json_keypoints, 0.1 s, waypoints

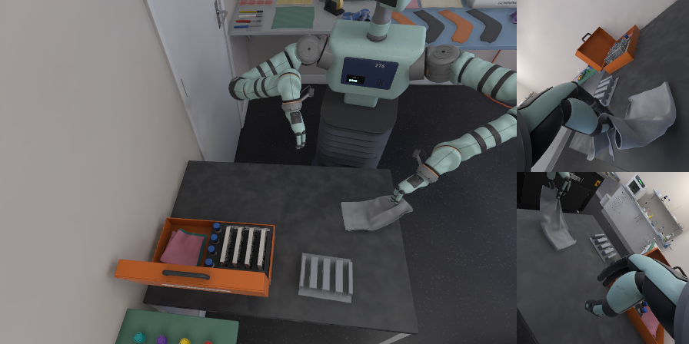R 426 -184 222, 0 0 -100, 89 46 0, 36, tips 13 15 104, 18 64 105, 3 64 105. L 520 169 125, 20 -19 -96, -75 60 -28, 0, tips 13 -29 105, 17 -40 105, 3 -36 104. Base. Camera 1122 -37 1010, -54 -25 -80, -31 95 -8
{"right": {"points": [426.8, -184.1, 342.1, 401.6, -197.0, 222.2, 450.9, -171.4, 222.0], "thumb": [12.9, 15.5, 104.0], "index": [17.8, 63.7, 105.1], "middle": [3.2, 63.6, 104.9]}, "left": {"points": [495.5, 192.0, 240.1, 512.5, 174.7, 122.1, 527.4, 162.7, 127.7], "thumb": [13.0, -29.2, 104.9], "index": [17.3, -40.2, 104.9], "middle": [2.8, -36.1, 104.4]}, "base": [0.0, 0.0, 0.000]}

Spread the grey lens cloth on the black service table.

{"right": {"points": [426.8, -183.6, 341.9, 401.8, -196.1, 222.0, 450.8, -171.1, 221.8], "thumb": [13.0, 15.2, 104.0], "index": [17.8, 63.9, 105.1], "middle": [3.1, 63.9, 104.9]}, "left": {"points": [504.5, 172.1, 263.4, 514.6, 164.6, 143.6, 531.5, 154.4, 147.4], "thumb": [14.9, -52.1, 95.3], "index": [16.0, -25.8, 98.1], "middle": [4.2, -30.4, 100.9]}, "base": [-0.1, 0.1, 0.000]}
